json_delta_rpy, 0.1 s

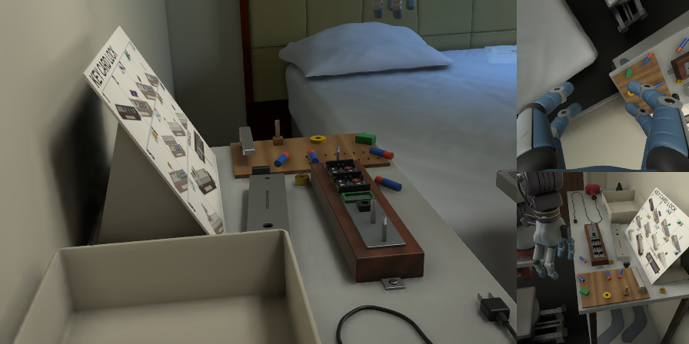R 492 -419 1057, 0 -4 -100, 53 85 -3, 77, tips 18 -50 147, 18 43 147, -18 43 147, -18 -43 147. Camera 855 799 1205, -6 -93 -36, -99 9 -5

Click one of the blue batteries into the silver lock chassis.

{"arm": {"position": {"x": 12.8, "y": 7.7, "z": -11.7}, "rotation": {"roll": 0.0, "pitch": 0.1, "yaw": -3.6}, "grip": 0.48, "thumb": {"thumb_x": 0.0, "thumb_y": 2.6, "thumb_z": 0.0}, "index": {"index_x": 0.0, "index_y": -3.3, "index_z": 0.0}, "middle": {"middle_x": 0.0, "middle_y": -3.3, "middle_z": 0.0}, "ring": {"ring_x": 0.0, "ring_y": 3.3, "ring_z": 0.0}}}
